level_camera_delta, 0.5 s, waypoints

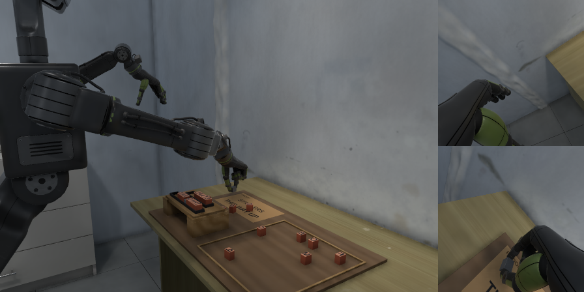R 45 408 1217, 4 100 5, 62 -6 78, 8, tips 15 31 124, 15 64 125, 7 44 68, -10 40 60, -21 41 54. L -282 108 1430, -1 100 0, -81 -1 -59, 96, tips 15 12 123, 21 -106 124, 4 -106 125, -13 -107 122, -28 -104 102. Base. Camera 462, 0 20 98, 100 1 0

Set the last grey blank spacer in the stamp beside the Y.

R430460440494515505492t501509498i501492498m500500496r499502497l500501497 L500500499500501500500 B500500500
